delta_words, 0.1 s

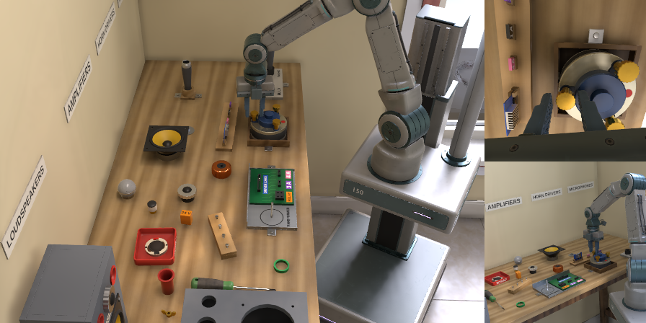R 38 1067 1505, -1 100 0, 100 1 9, 33. Base. Camera 1153, 0 64 76, 100 0 0

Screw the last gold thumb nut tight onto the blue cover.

R away 1 ccw 25 B500500500
